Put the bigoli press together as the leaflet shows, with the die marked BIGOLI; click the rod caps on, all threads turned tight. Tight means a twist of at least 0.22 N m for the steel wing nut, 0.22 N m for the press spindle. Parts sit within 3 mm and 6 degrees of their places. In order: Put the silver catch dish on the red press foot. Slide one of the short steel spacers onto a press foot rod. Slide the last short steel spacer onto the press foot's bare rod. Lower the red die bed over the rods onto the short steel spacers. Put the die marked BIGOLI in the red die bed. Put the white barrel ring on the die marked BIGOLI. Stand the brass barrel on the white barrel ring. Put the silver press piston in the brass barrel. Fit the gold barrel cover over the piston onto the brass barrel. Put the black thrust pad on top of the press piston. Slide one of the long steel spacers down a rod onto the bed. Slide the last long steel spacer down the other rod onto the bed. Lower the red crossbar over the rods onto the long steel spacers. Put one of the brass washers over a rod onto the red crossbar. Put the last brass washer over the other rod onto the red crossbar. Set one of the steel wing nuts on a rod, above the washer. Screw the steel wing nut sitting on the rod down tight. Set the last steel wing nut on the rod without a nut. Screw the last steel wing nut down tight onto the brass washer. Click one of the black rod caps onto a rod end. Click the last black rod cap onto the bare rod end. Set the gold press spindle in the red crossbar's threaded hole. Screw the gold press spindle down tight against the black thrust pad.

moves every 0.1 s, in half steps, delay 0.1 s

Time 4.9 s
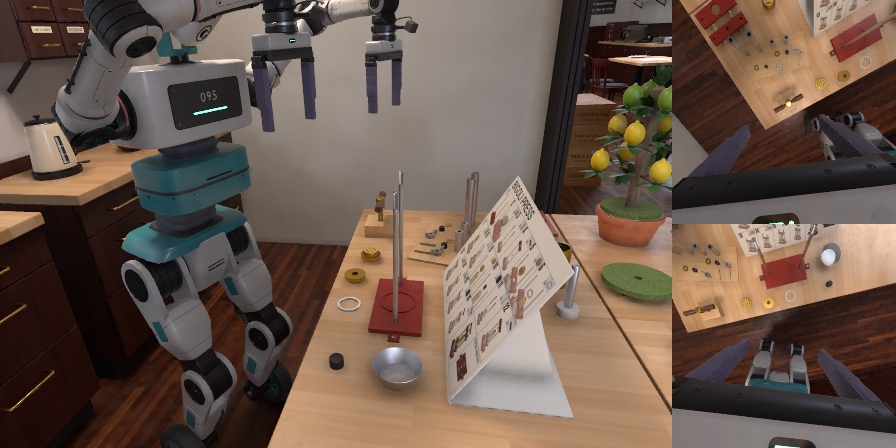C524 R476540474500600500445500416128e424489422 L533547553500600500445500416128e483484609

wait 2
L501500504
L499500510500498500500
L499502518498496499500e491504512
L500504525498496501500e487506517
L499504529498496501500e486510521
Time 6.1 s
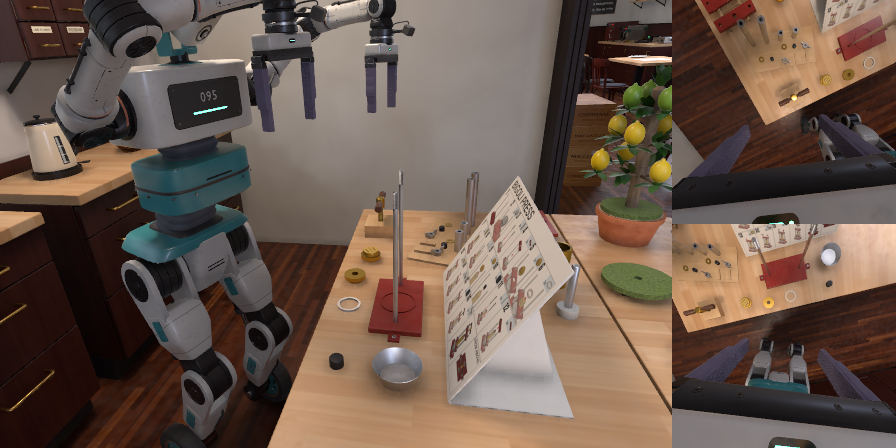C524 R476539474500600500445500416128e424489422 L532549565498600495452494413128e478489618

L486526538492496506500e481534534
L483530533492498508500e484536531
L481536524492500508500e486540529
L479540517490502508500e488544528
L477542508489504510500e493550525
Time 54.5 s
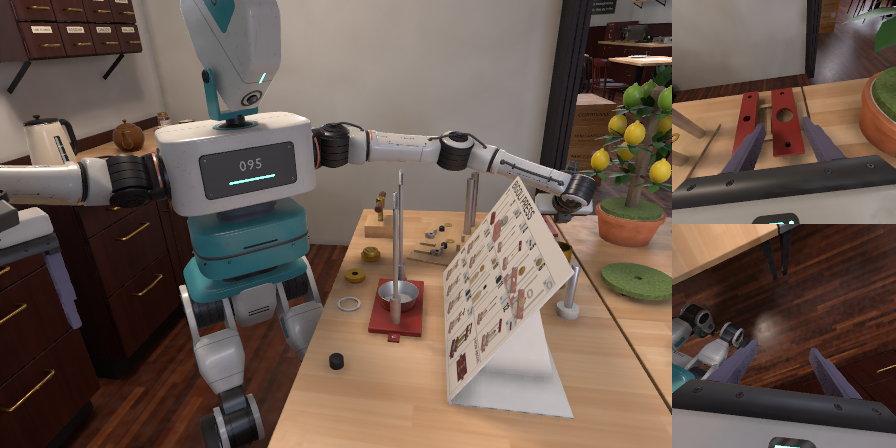C524 R394588363500600500433500426095e336541405 L647630533513561578599500483070e573569514

hold
hold
L501508513
L504516526500498500500
L506522533
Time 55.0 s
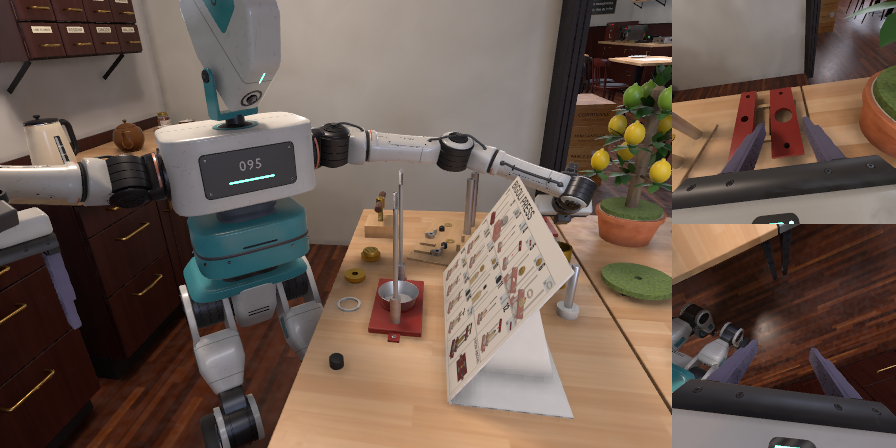C524 R394588363500600500433500426095e335541405 L647631535513561578599500483070e573570514

L504526532
L504520526
L504512518
L502506507
hold
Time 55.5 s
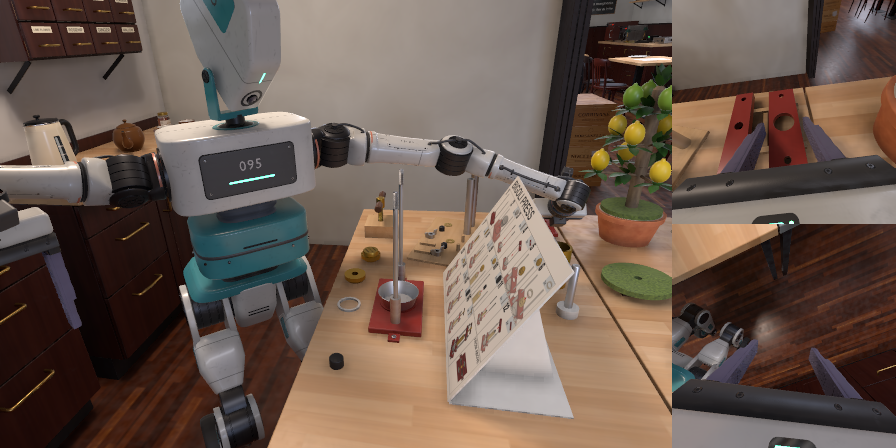C524 R394588363500600500433500426095e336541405 L649636542513561578599500484070e573572515

hold
L500500500500500500475
hold
hold
hold
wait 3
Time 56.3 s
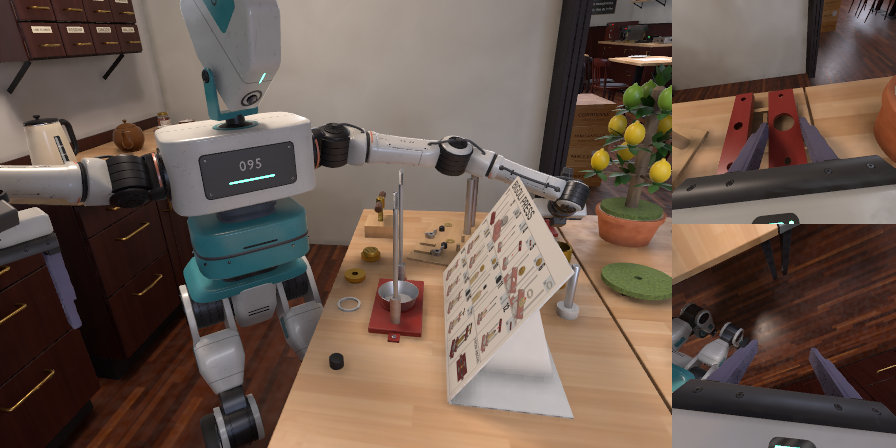C524 R394588363500600500433500426095e336541405 L649636542513561578599500484058e573573515

hold
L499480498
L496460491498502499500
L485442471496502501500
L473434445491504502500
L469430423487506503500
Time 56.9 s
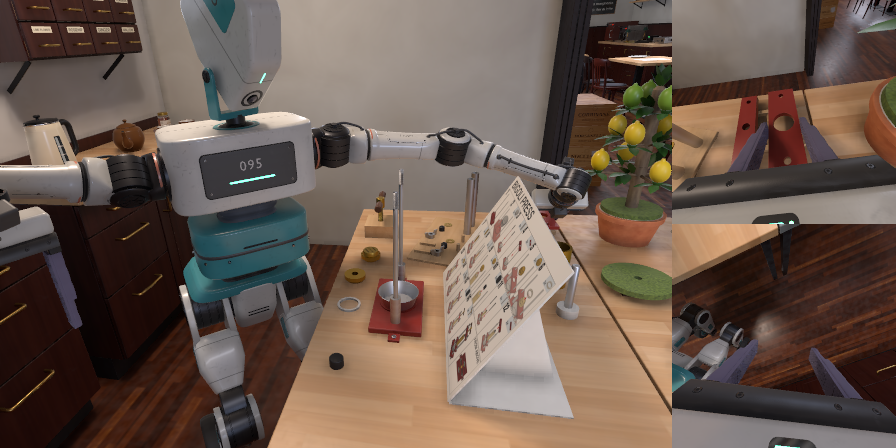C524 R394588363500600500433500426095e336541405 L647628537514565575598500482058e573568520

L467430415485506502500
L470430409487508503500
L476432405486512505500e505476481
Re500496500 L488436397488518505500e503474466
L497438396491522504500e502474453
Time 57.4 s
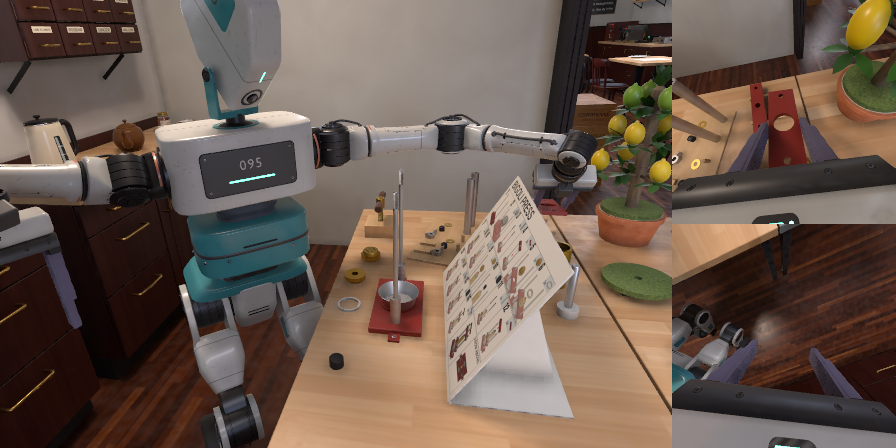C524 R394588363500600500433500426095e335541405 L639609513518575563596500473058e573561523

L500436397498532501500
L499430401502542499500
L493426403505548495500
L483424407506548493500
L476424411508550494500e496472491
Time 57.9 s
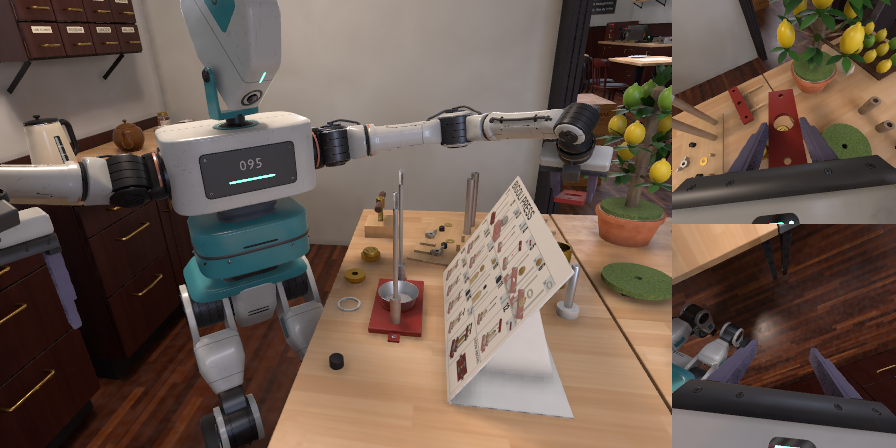C524 R394588363500600500433500426095e335541405 L638592486540575552580500440058e573555514

L469424413508552494500e497472497
L457430418506554493500e497472505
L446440424503554495500
L434448431503554497500
L424454434501554496500
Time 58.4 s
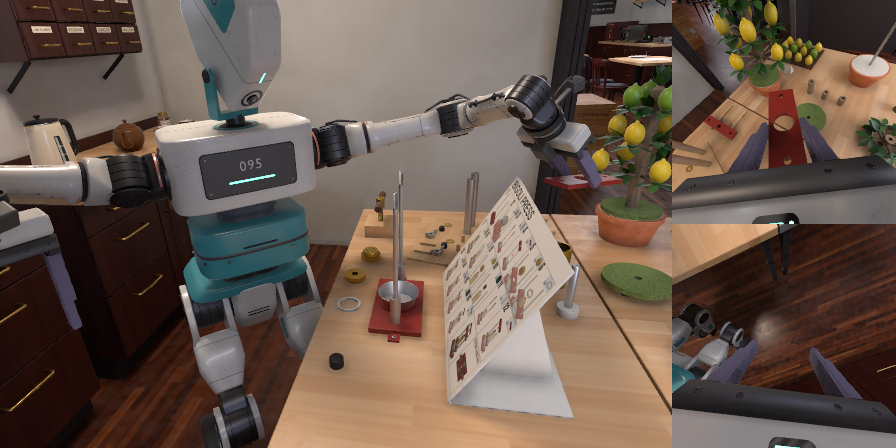C524 R394588363500600500433500426095e335541405 L627574463565570528540500408058e573548514

L413460440501552498500
L405466444500552500500e498490516
L398470446500554500500e498490516
L393474449499554502500e497490510
L391474450499554502500e497488503
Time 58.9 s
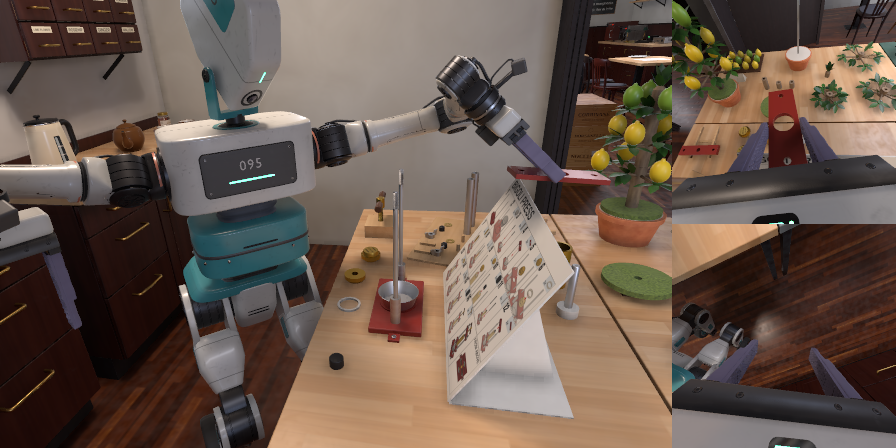C524 R394588363500600500433500426095e336541405 L602565447571569492489500401058e572547519

L390474448499554502500e498486499
L389474450500554500500e498486493
L389474452500554500500e498486491
L388478454500556500500e496484491
L391480457499556502500
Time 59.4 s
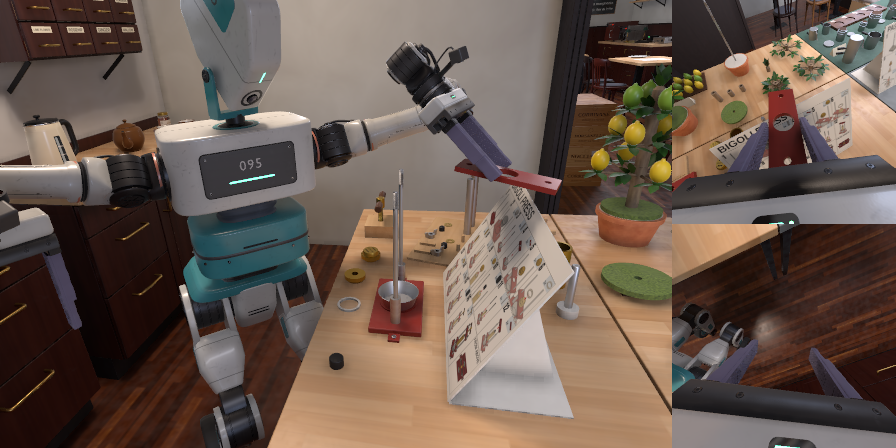C524 R394588363500600500433500426095e335541405 L572559434558570458441501419058e571543518

L393482459498554501500
L394484462496554499500
L393488466496554499500
L394488470496554501500
L398490471496556501500e501500498
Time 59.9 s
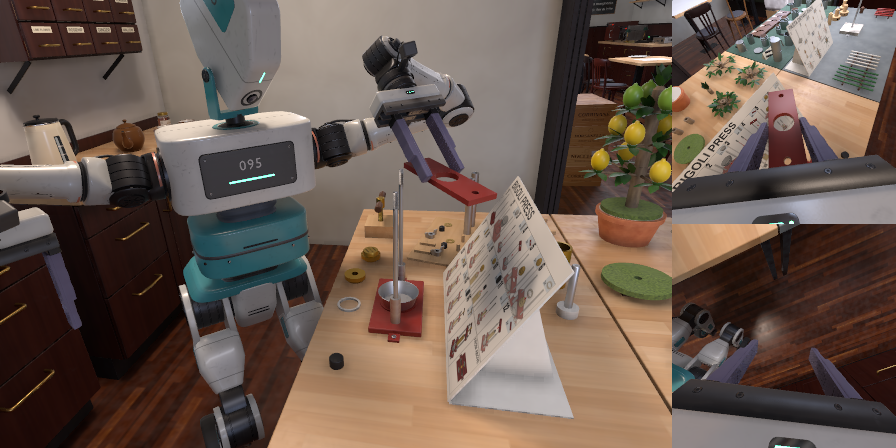C524 R394588363500600500433500426095e335541405 L543556424529570435408501460058e571541516

L399492473496556501500e500500494
L398492477494554500500e501502490
L398492479493554502500
L400492480493554502500
L402494480493554502500
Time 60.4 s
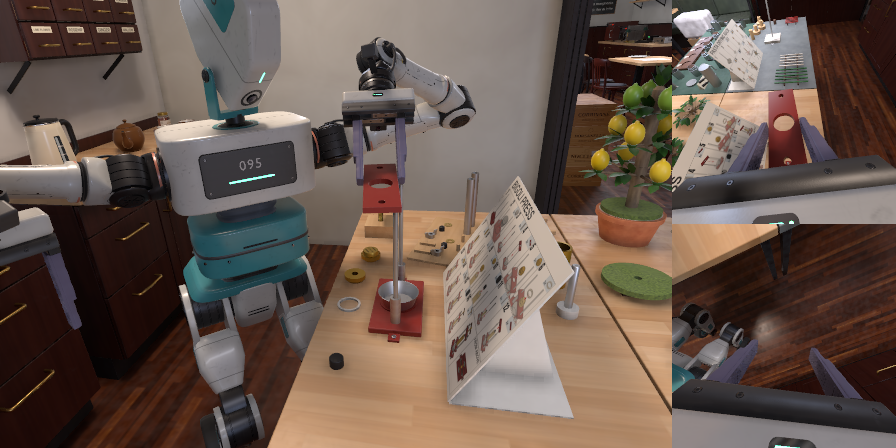C524 R394588363500600500433500426095e335541405 L515555417492568427401500511058e571542513

L401494482493554502500
L403492485495554505500
L402492487495554505500e495506449
L404494487495554505500e491506442
L410494489495550505500
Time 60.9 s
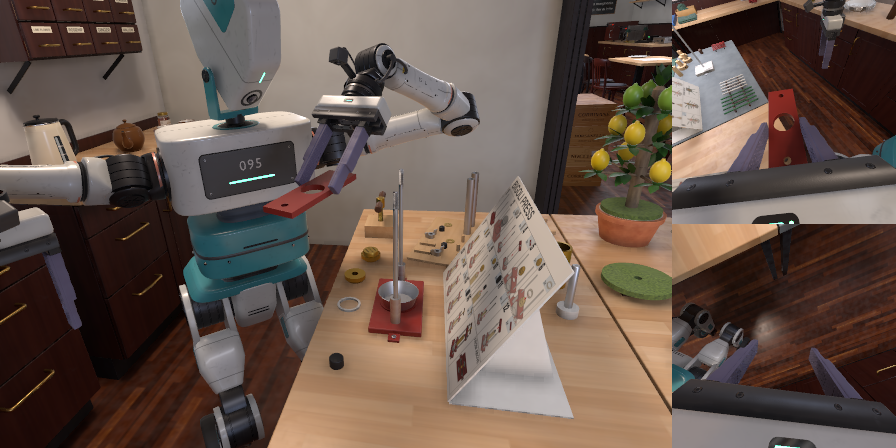C524 R394588363500600500433500426095e335541405 L488554413454564439420500560058e571544500

L422494492495544505500
L441494495497532503500
L463496499497520503500
L484496500498510501500
hold
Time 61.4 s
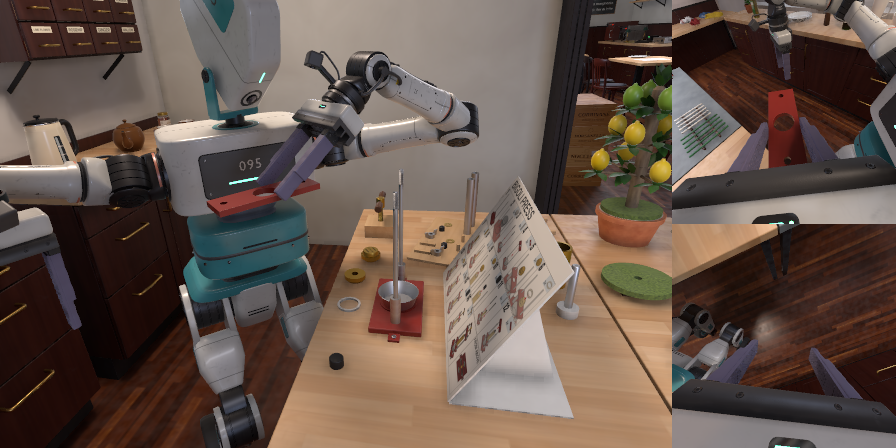C524 R394588363500600500433500426095e335541405 L472554411435562456443500582058e567546485

hold
hold
L500496500499500504500 B500500503
B501500511
B503500522
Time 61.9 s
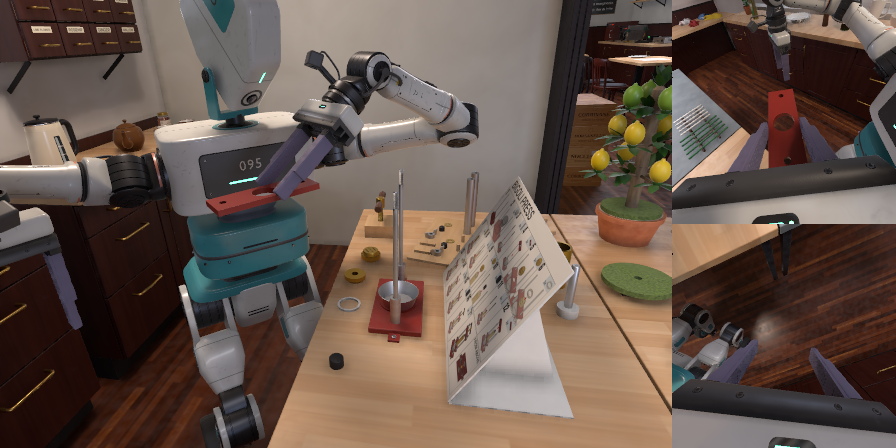C524 R395588362500600500434500425095e336541405 L472554411435562455443500582058e567547484

R502500501 B504500533
B505500544
R502500501 L501496502 B506500554
B507501562
R502500501 B507501568
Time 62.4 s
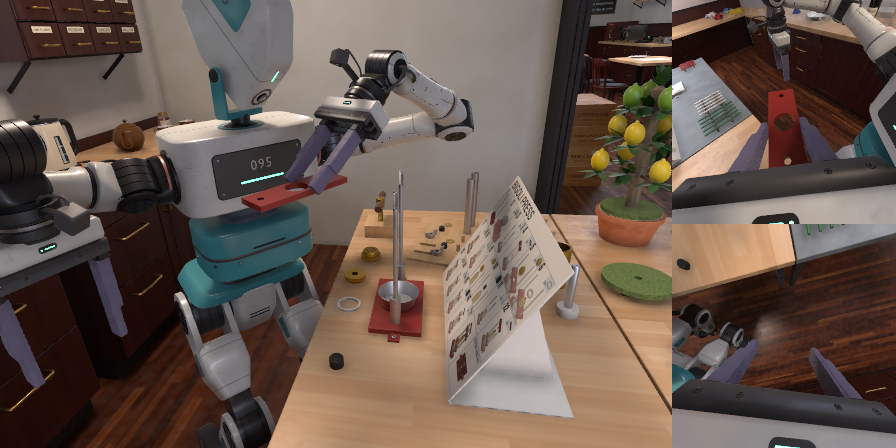C524 R418588355500600500446500416095e351541390 L487554416443562446431500572058e568547501

R502498501 L501498502 B508501572
B509500575
B509500577
B508501577
L499496502498498499500 B508501575
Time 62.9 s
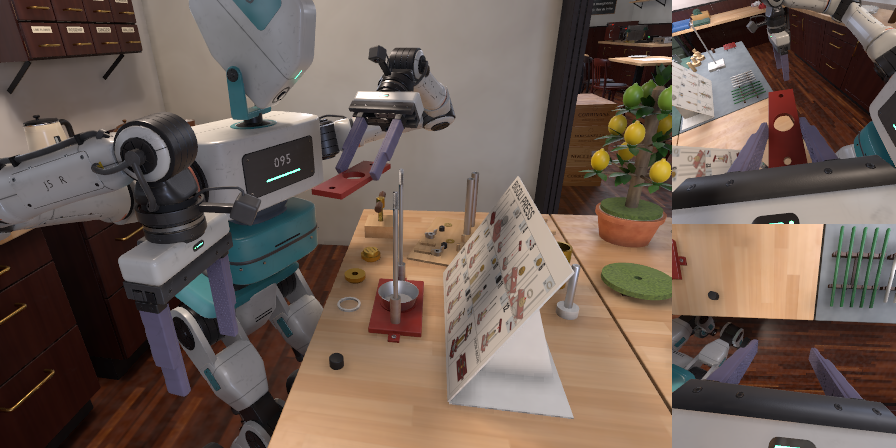C524 R462588352500600500472500404095e386541366 L510554429460562432413500550058e565547533

B508500570
B507500564
B506501557
B505501549
L500496500 B505500539
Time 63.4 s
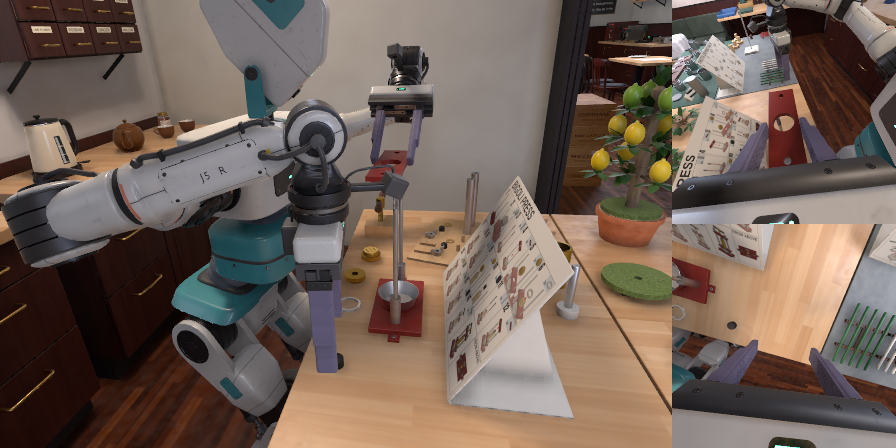C524 R499588359500600500497500400095e424541355 L527554447479562424403500526058e553547562

R496500499 L499496498 B503500528
B502500516
R496500499 L498496499
L498496499
hold
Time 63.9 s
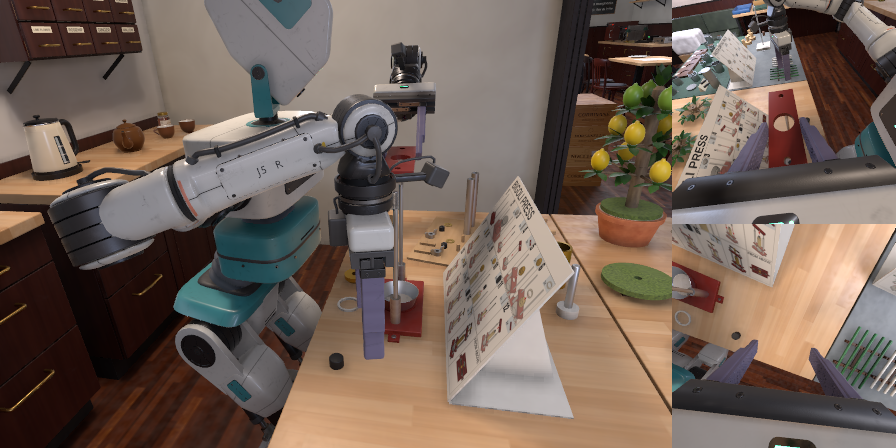C524 R509588363500600500504500400095e437541353 L531554452485562423402500519058e548547571

hold
hold
hold
L498508499
L496520499
L496522499498502501500
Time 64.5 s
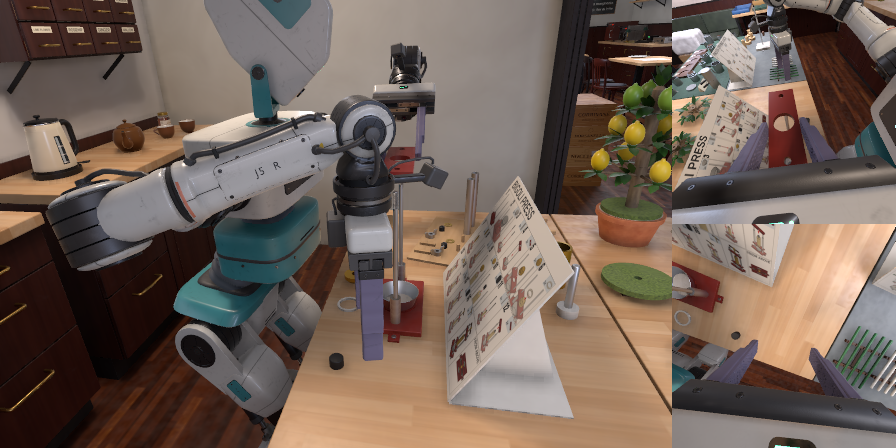C524 R509588363500600500504500400095e437541353 L531555452485562423402500519058e548547571

L498518499
L500508500
L499500502500500500500
hold
L498496499
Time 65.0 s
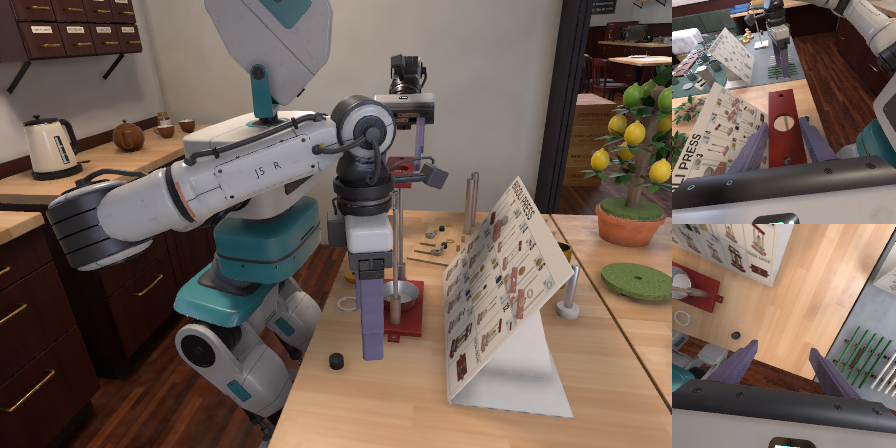C524 R509588363500600500504500400095e437541353 L530559452484561423402500520058e548549572

L498498499
L499506498
L499514498498500499500
L499514498
L500510500
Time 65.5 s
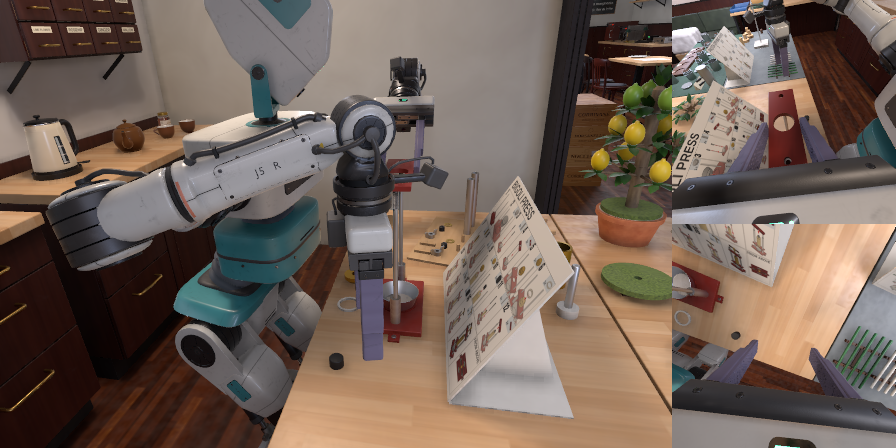C524 R509588363500600500504500400095e437541353 L530561451484562423402500520058e548550571

L502512501
L499520502
L498540501
L500562500
L500576500e495534519
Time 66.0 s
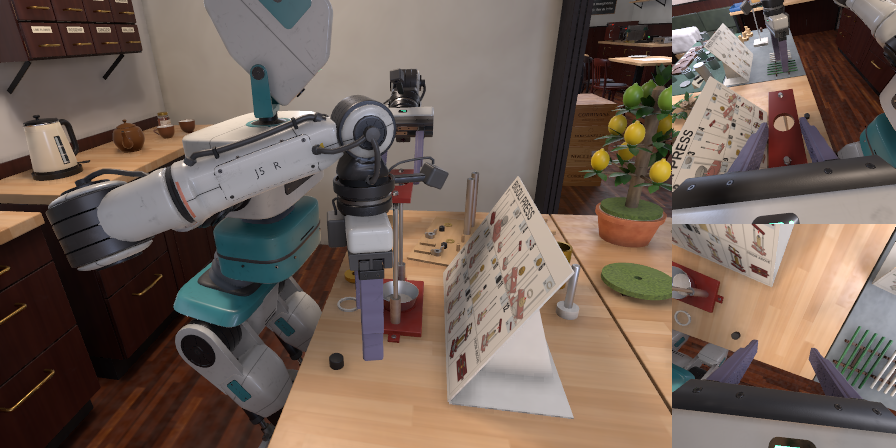C524 R509588363500600500504500400095e437541353 L530568451485561423402500520058e548554573

L499580502e493534517
L499582502e492534514
L499582502
L499580502
L498580501
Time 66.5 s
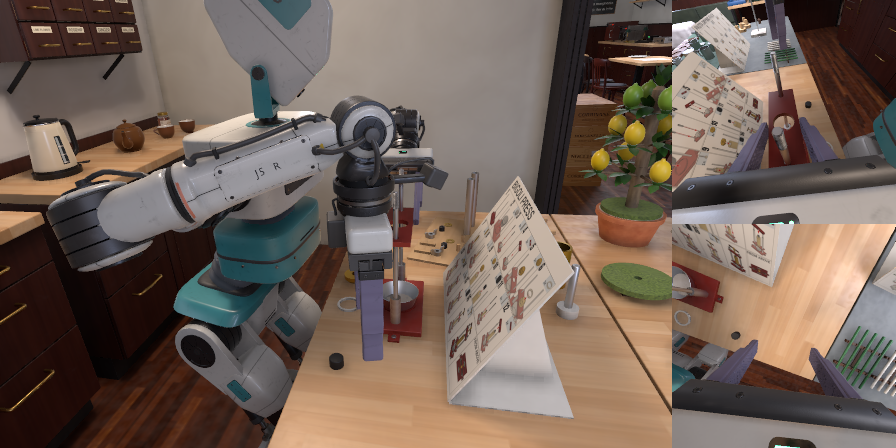C524 R509589363500600500504500400095e437541353 L530591451484561423402500520058e546564577

L499582502
L499580502
L499574502
L499562502
L499542502e495512503
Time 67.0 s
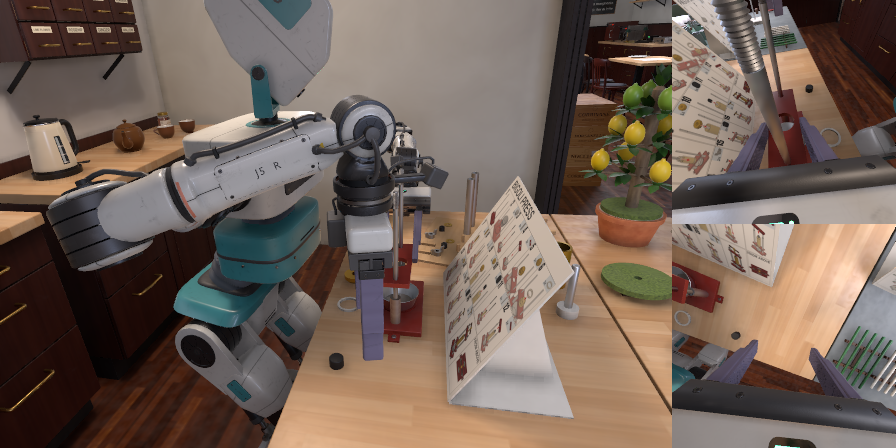C524 R509588363500600500504500400095e437541353 L530614451484561423402500520058e544575578

L498524501
hold
L500500500
hold
hold
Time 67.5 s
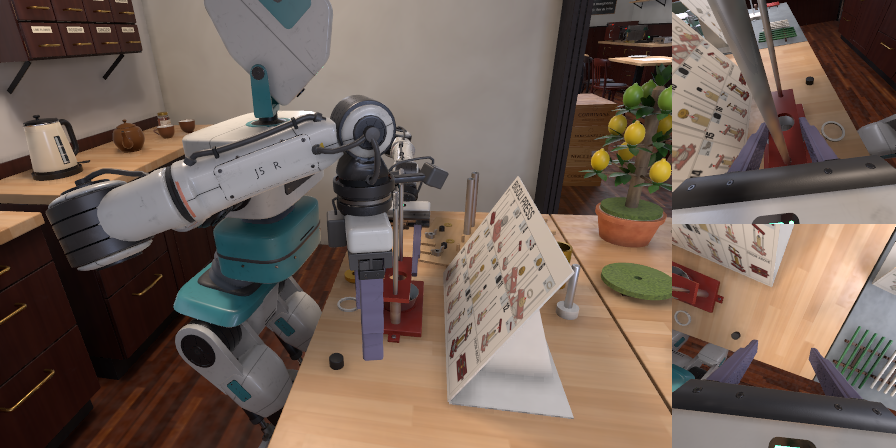C524 R509588363500600500504500400095e437541353 L530620451484561422402500520058e544577578

L500500500500500500510
hold
hold
hold
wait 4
L502494509
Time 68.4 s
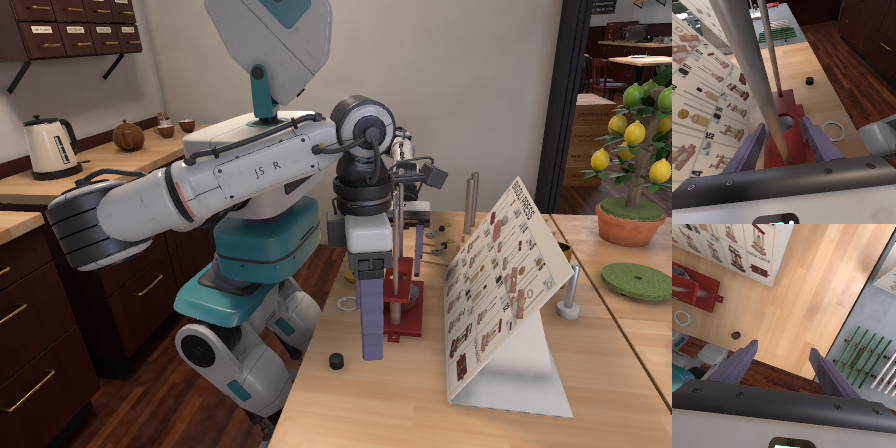C524 R509588363500600500504500400095e437541353 L530620451484561422402500520068e544577578

L503486519
L504480526
L505476528
L510466542
L516458556502498501500
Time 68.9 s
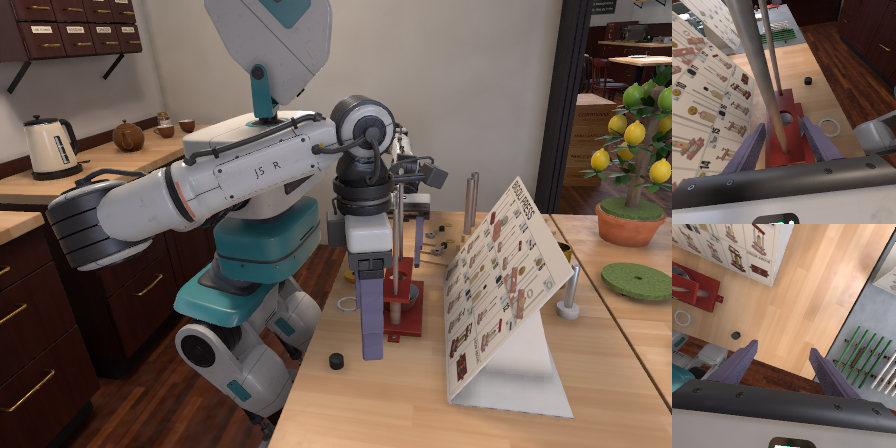C524 R509588363500600500504500400095e437541353 L531616456484561422402500520068e541575584

L534456567502492499500
L554460570504486499500
L572468571508480500500
L585474568510474501500
L594478566510470501500
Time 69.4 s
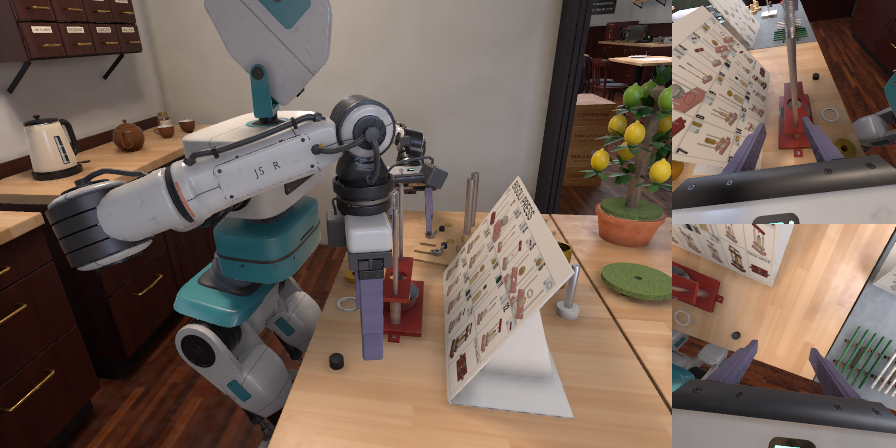C524 R509588363500600500504500400095e437541353 L543606474493564424400500510068e530567598

L600482568512468501500
L601482570512466501500
L600482568512466501500e489484511
L589484561510470501500e497482505
L575488553510476501500e500490500
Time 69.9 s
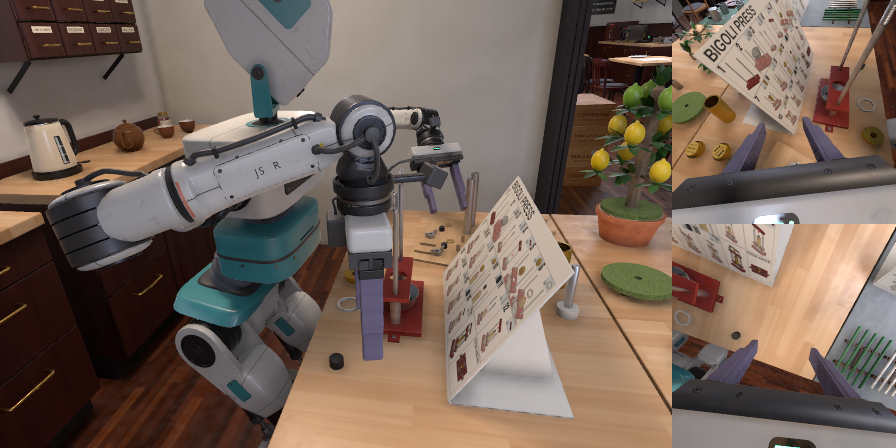C524 R509588363500600500504500400095e437541353 L569600493514572432402500479068e524563604

L554492539508482502500
L533494523504488501500
L516496510
hold
hold
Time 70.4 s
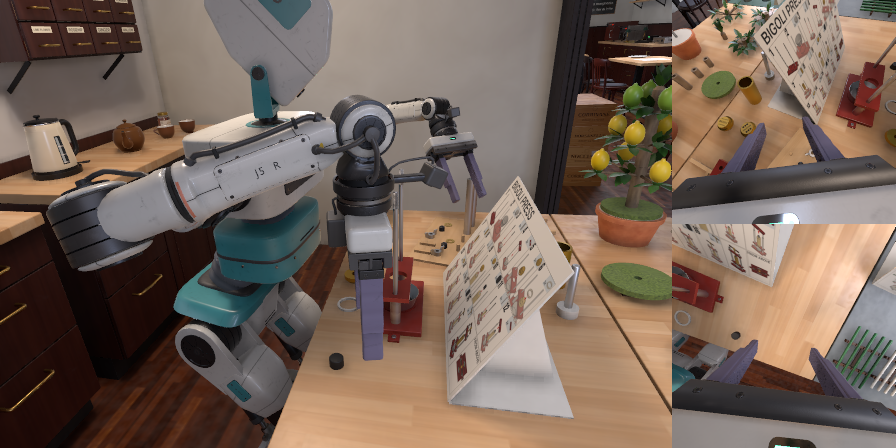C524 R509588363500600500504500400095e437541353 L582598502523575438406500466068e524561604

hold
R500496500 L500496500
R500486500e500486500 L500486500e500486500
R500472500e500470500 L500472500e500470500
R500460500e500460500 L500460500e500460500
R500452500e502456501 L500452500e502458499
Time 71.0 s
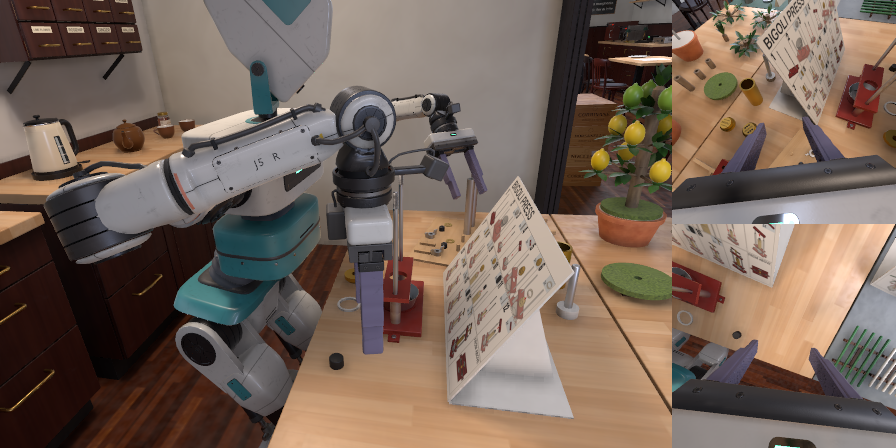C524 R509585363500600500504500400095e437538353 L582594502523575438406500465068e524558604

R500452500e502456501 L500452500e502458499
R500454500e500458500 L500456500e501458498
R500458500e500458500 L500458500e500458500
R500460500e500458500 L500460500e500458500
R500458500e500458500 L500460500e500458500
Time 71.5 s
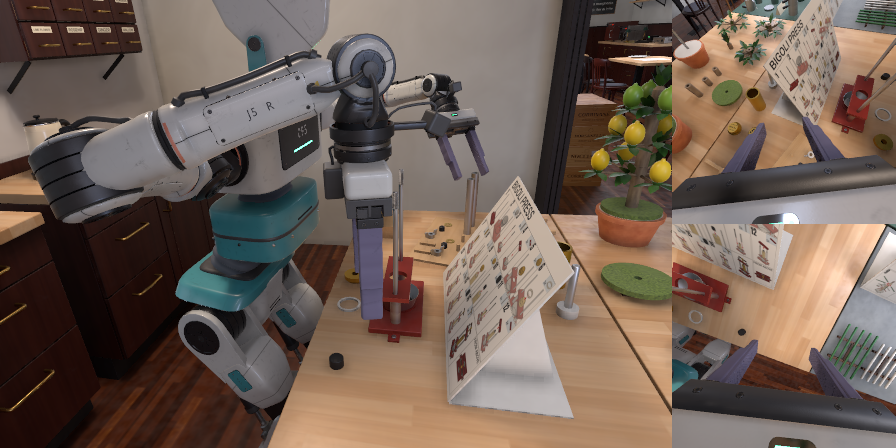C524 R509572363500600500504500400095e437526353 L582581502523575438406500465068e524547604

R500458500e500458500 L500458500e500458500
R500460500e500460500 L500458500e500458500
R500462500e500462500 L500462500e500460500
R500462500e500462500 L500462500e500462500
R499468502e498464499 L500468500e500462500
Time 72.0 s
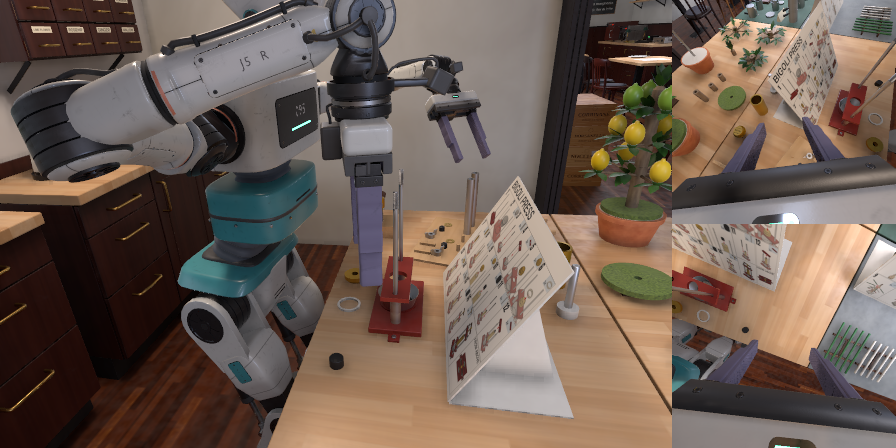C524 R509561363500600500504500400095e437515353 L582570502523575438406500466068e524535604

R500482500e496472499 L500482500e498470501
hold
R500500500
L500500500
hold
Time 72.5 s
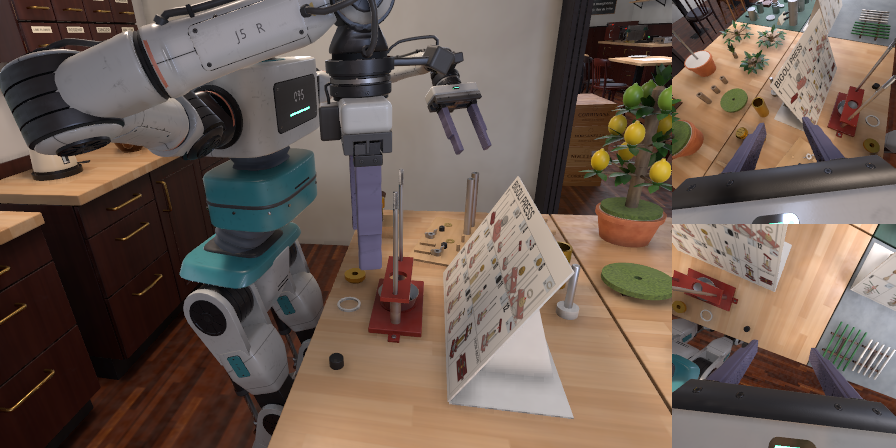C524 R509557363500600500504500400095e437509353 L582566502523575438406500466068e524529604

hold
B500500496
B499500483
B499500466
R497500497 L499498496 B499500451
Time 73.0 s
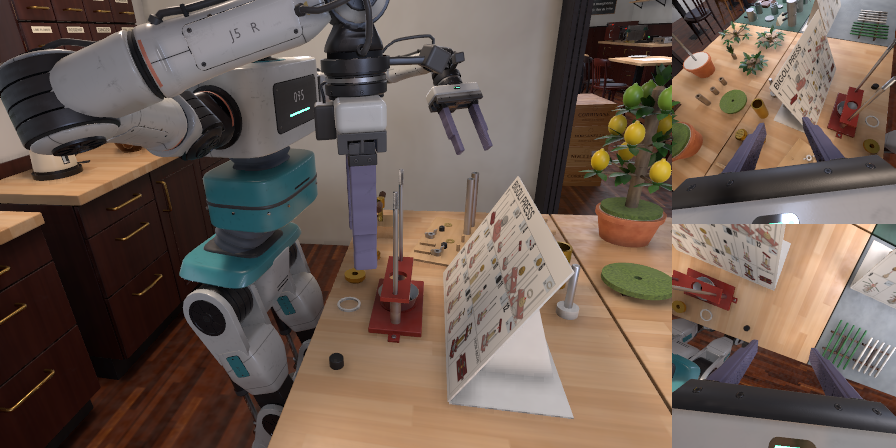C524 R506556362500600500502500400095e434509353 L582566499521575438405500467068e526529602

B499500443
B498500443
B498500451
L499500502 B499500466
B500500485
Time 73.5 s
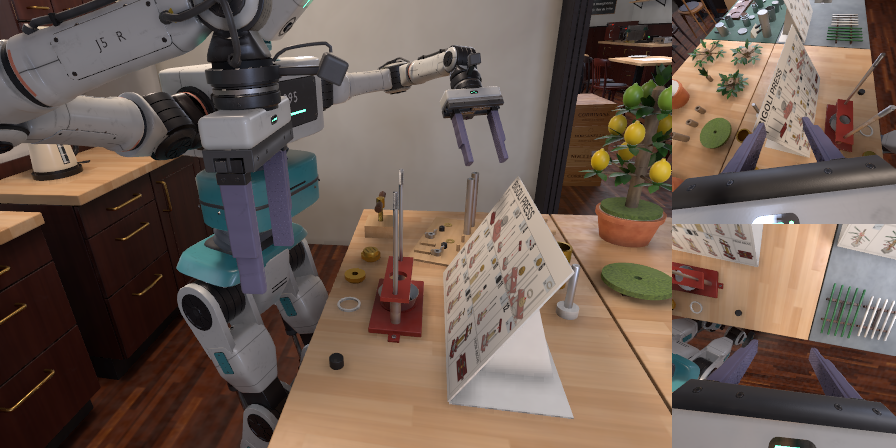C524 R479557353500600500482500402095e407510358 L581566472509575435401500487068e546529584

R504500501 L501502504
L501500504
hold
hold
hold
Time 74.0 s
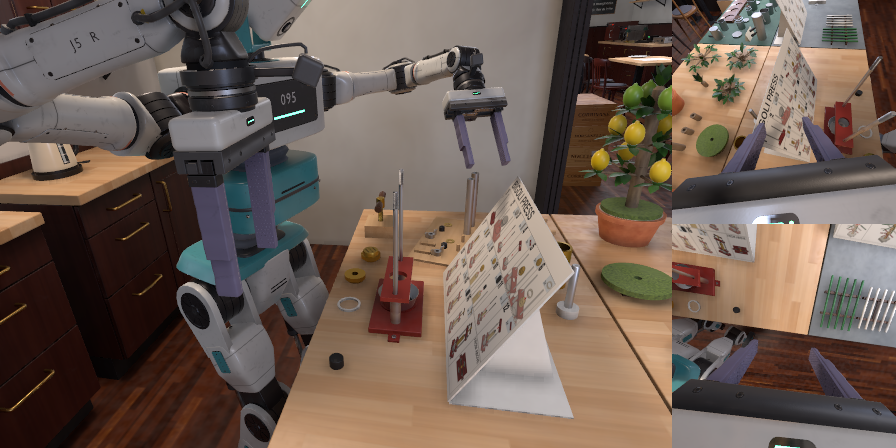C524 R476556352500600500480500402095e404509359 L580566469507575434401500489068e548529582

hold
L509514515502494501503
L519528530506490502500
L530542543508486500500
L540550552508482500500
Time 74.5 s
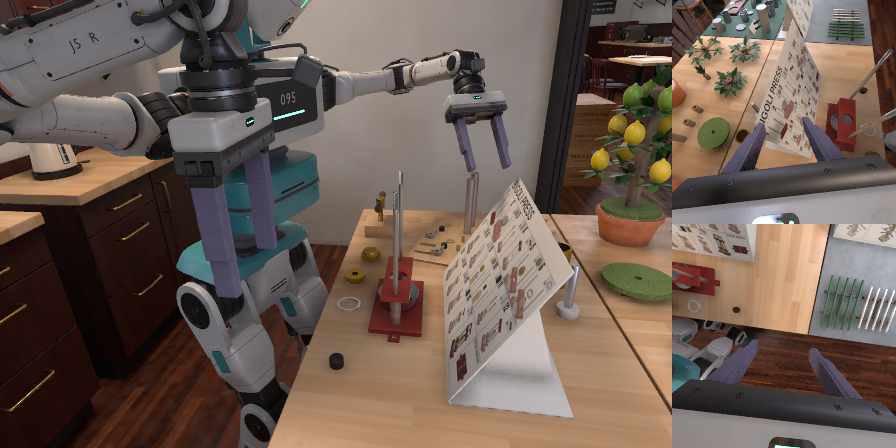C524 R476557352500600500480500402095e404509359 L583570473510577437401500484071e547530584

L550562553510480503500
L558570553510480503500
L566576547508484502500
L575578538506486502500
L579580531506488502500
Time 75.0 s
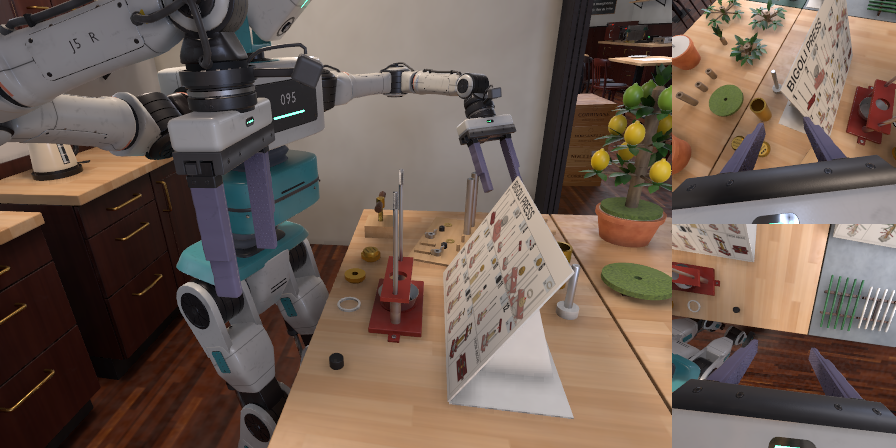C524 R475557352500600500480500402095e404509359 L599588487518582445405500468071e544532587

L582582528506490502500
L584582526506490502500
L584582526504490499500e530520458
L582582526504490499500
L583578524504490499500
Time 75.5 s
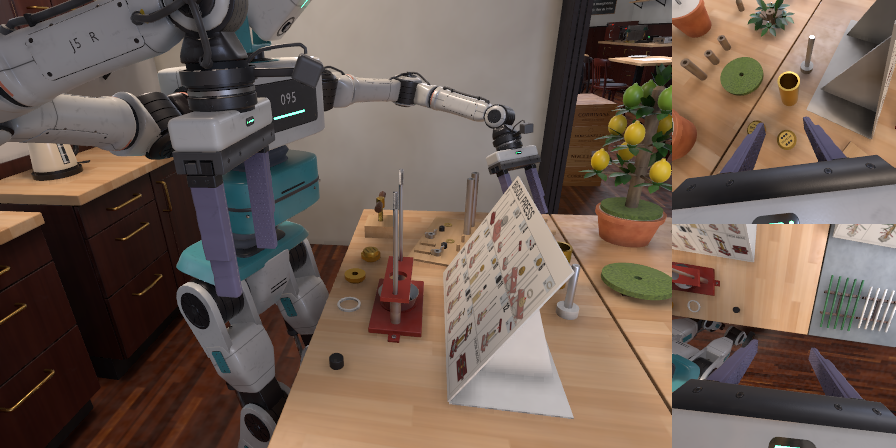C524 R476556352500600500480500402095e404509359 L621611495521585451409499459071e551538578

L575574522504490501500
L565564519504492501500
L548544513504494499500
L531526506502496499500
L516512502
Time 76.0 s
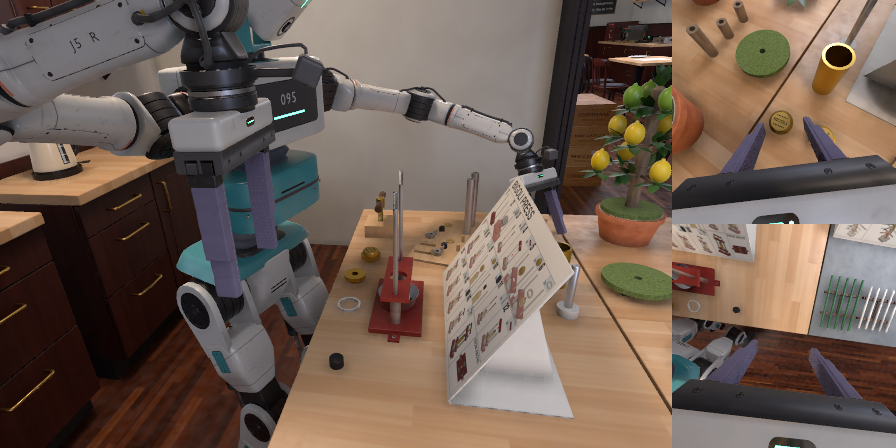C524 R476557352500600500480500402095e404509359 L638628500523587456412500453071e558547563

hold
hold
hold
hold
hold
L504510493
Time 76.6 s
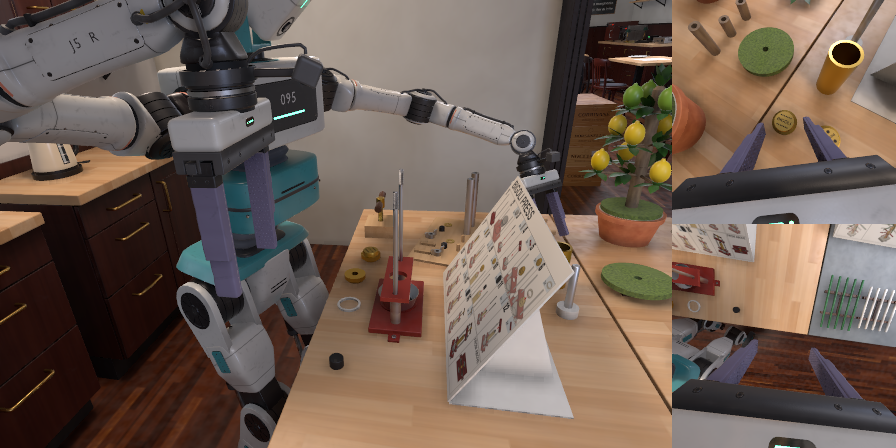C524 R476557352500600500480500402095e404509359 L639629501524587456412500453071e558548561

L508522486
L509532482
L508534484
L506526487
L504516491
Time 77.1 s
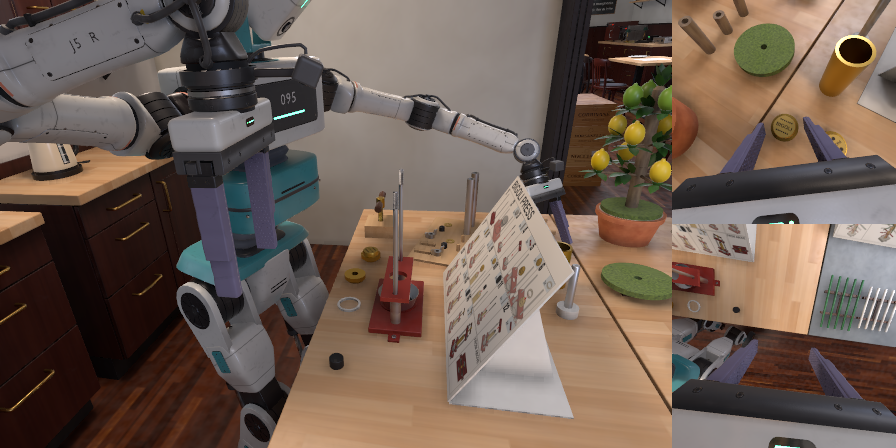C524 R476557352500600500480500402095e404509359 L641635497523587456412500453071e559552554

L503508497
hold
hold
L500500500500500500469
hold
hold
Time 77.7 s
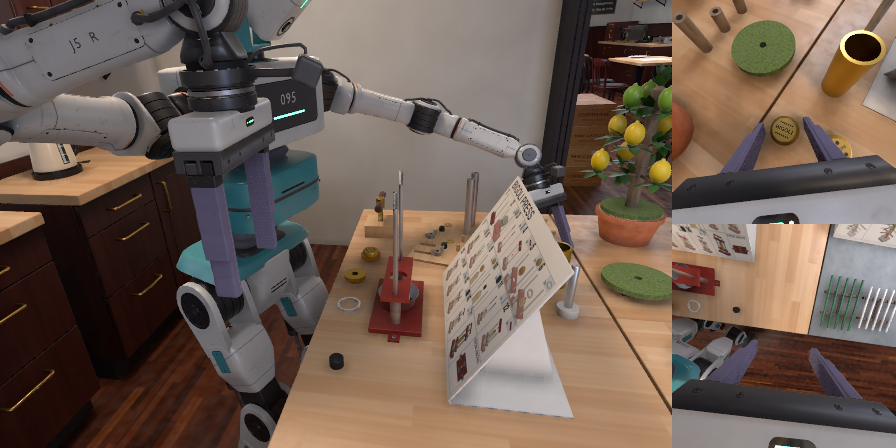C524 R476557352500600500480500402095e404509359 L642637496524586456412500453070e560553551

hold
hold
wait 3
L500478500
L500452500
L502414501e503452534
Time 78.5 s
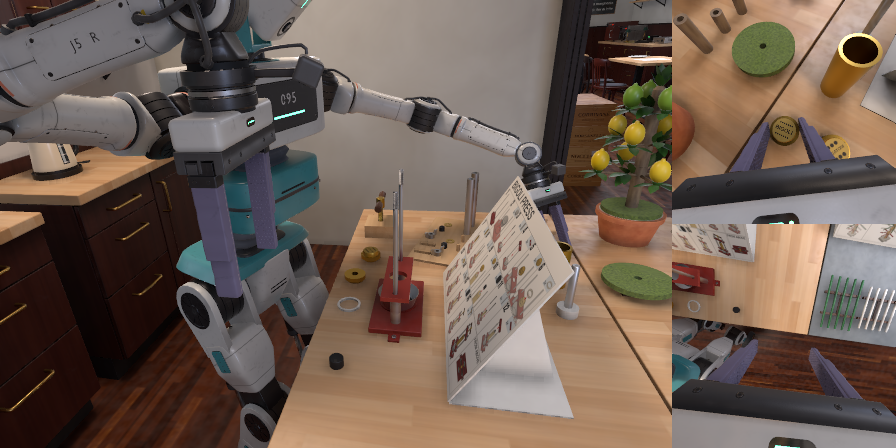C524 R476557352500600500480500402095e404509359 L641634496524587456412500453053e560552552

L500388500e502442538
L495376497500502500500e499442537
L486376492500508500500e501450527
L469382484500518500500e495456526
L451390475498528499500e496462522
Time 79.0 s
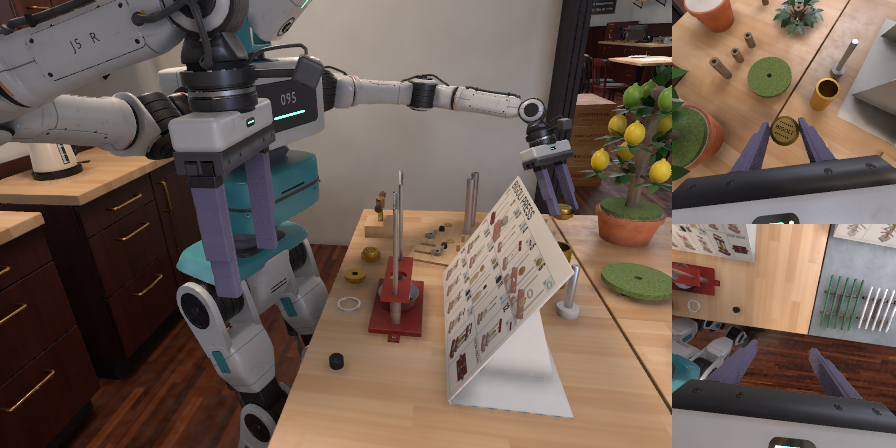C524 R476557352500600500480500402095e404509359 L639604495522587456410501456053e560539562

L431400463498540501500
L418410458499548502500
L411418454500550500500
L409420453498552499500
L410422456498552501500
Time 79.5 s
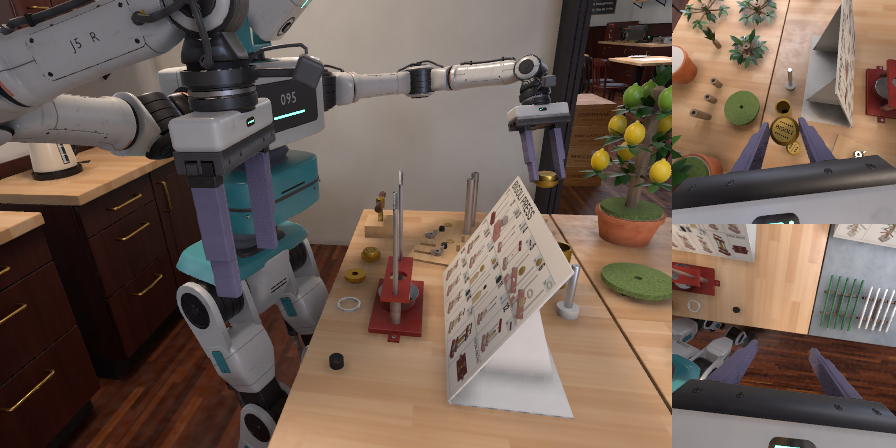C524 R476557352500600500480500402095e404509359 L619580485504587451400501494053e559531565

L414426457499550502500
L414430457500550500500e509474473
L410436458500552500500e510474470
L400454455499558502500e509484465
L393480451499562502500e514492456
